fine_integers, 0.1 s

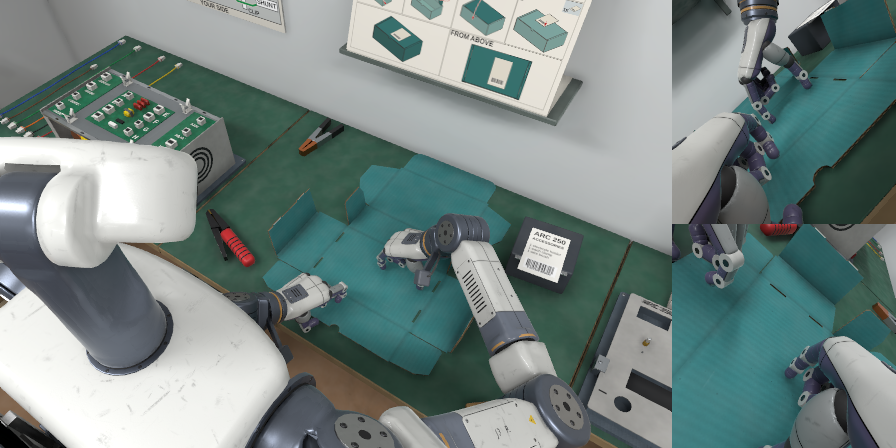R 529 -46 17, 1 0 -100, 4 100 0, 50, tips 14 2 125, 14 91 125, 6 44 71, -10 41 63, -21 39 57. L 379 36 10, 36 -13 -92, -87 33 -38, 31, tips 16 -15 107, 16 -78 107, 6 -43 75, -10 -40 66, -22 -39 60. Base. Camera -25 -306 913, 51 39 -77, 55 -83 -5
52878,-4573,1660,561,31301,9,5045,1428,200,12461,1422,9116,12526,640,4375,7064,-992,4106,6278,-2113,3950,5682,37903,3613,1032,-16395,23704,-4674,3053,1630,-1497,10739,1610,-7753,10748,611,-4347,7482,-985,-4012,6640,-2154,-3908,6014,0,0,0

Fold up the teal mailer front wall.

52840,-4805,400,520,31402,-21,3545,1528,1000,12461,1522,8315,12626,640,4372,6844,-991,4102,6051,-2113,3950,5482,38519,3588,1621,-15735,22981,-5997,2704,1430,-1897,10639,1618,-7790,10778,613,-4337,7441,-996,-4023,6598,-2118,-3906,5974,-2,-10,0
